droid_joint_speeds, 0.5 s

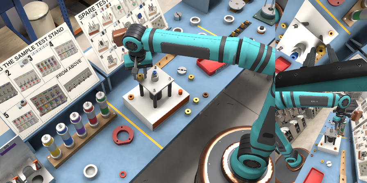R joints -10 -4 99 0 85 62, 610 93 206, 0 0 -100, 80 61 0, 33. Camera 134 782 1216, 35 -49 -80, -86 -50 -7

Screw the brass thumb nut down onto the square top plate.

[0.00, 0.00, 0.00, -0.01, 0.00, -2.08, 0.70]
